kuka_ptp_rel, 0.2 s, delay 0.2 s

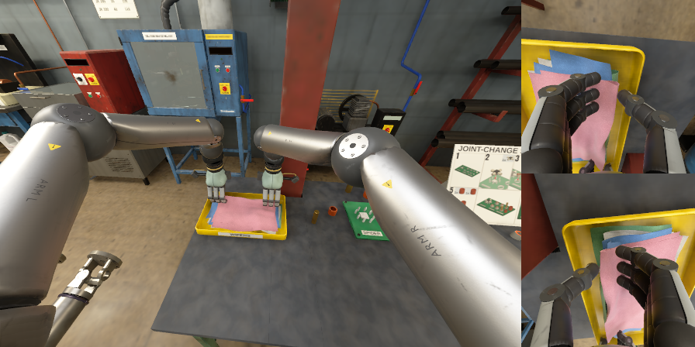R joints 106 -13 -134 47 -64 46 -27, 644 16 40, -6 1 -100, -100 -1 6, 23, tips 0 -21 145, 23 19 146, 0 19 147, -23 18 147. L joints 111 23 -128 74 -65 25 -39, 647 226 39, 2 0 -100, 100 1 2, 23, tips 0 22 145, 23 -18 146, 0 -19 146, -23 -19 146. Torso joints 651. Base. Head 6 37. Camera 143 10 560, 79 8 -61, 10 -100 0

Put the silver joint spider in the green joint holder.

R: PTP_REL {A1 0.24, A2 0.26, A3 0.31, A4 0.44, A5 0.07, A6 -0.60, A7 0.14}
R: GRIP(22.2)
L: PTP_REL {A1 0.23, A2 0.03, A3 0.09, A4 0.54, A5 0.22, A6 -1.20, A7 0.52}
L: GRIP(23.1)
